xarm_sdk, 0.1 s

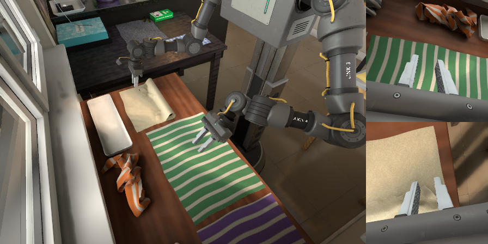R 552 -360 858, 21 -2 -98, -7 -100 0, 26. L 522 260 978, 71 -4 -71, -5 -100 0, 31. Camera 783 602 1606, -32 -57 -76, -86 51 -1
right.set_servo_cartesian([552.0, -359.7, 857.8, 179.9, -11.9, -4.1])
right.set_gripper_position(204)
left.set_servo_cartesian([522.3, 260.2, 977.6, 179.9, -45.1, -2.8])
left.set_gripper_position(241)

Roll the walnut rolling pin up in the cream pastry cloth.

right.set_servo_cartesian([545.9, -341.6, 877.4, 180.0, -15.3, -4.1])
right.set_gripper_position(256)
left.set_servo_cartesian([522.0, 260.4, 977.7, 179.9, -45.1, -2.8])
left.set_gripper_position(237)
